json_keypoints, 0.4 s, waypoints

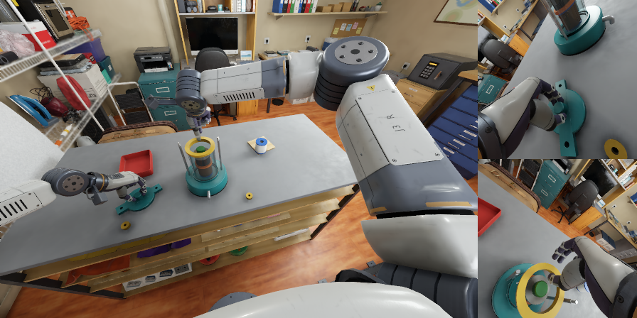R 631 0 218, 0 0 -100, 100 -4 0, 30, tips 14 24 124, 24 69 125, 6 69 126, -10 40 66, -22 39 59. L 556 269 31, 0 0 -100, -69 73 0, 20, tips 15 -27 124, 24 -62 126, 7 -62 125, -10 -43 56, -22 -42 51. Base. Camera 129 -20 568, 68 -18 -71, -26 -97 0
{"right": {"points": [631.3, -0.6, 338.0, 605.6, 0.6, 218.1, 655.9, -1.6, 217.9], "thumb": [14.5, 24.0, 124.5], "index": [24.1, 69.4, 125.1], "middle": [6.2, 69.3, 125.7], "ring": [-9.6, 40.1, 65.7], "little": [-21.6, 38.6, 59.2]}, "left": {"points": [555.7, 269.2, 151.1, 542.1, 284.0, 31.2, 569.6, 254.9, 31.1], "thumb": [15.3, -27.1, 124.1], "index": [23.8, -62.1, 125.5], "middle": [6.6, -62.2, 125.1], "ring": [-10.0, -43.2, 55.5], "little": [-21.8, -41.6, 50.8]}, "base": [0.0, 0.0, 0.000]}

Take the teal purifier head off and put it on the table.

{"right": {"points": [630.0, -1.7, 321.1, 604.6, -0.1, 201.2, 654.9, -2.3, 201.0], "thumb": [14.7, 24.1, 124.0], "index": [24.2, 69.9, 125.1], "middle": [5.6, 69.6, 125.5], "ring": [-9.6, 40.0, 65.7], "little": [-21.3, 38.7, 58.9]}, "left": {"points": [555.8, 268.6, 152.1, 547.1, 278.3, 32.1, 564.5, 259.9, 32.1], "thumb": [17.1, -51.4, 116.0], "index": [21.6, -49.2, 121.2], "middle": [5.6, -50.9, 120.1], "ring": [-10.3, -42.6, 55.6], "little": [-21.4, -41.6, 50.8]}}
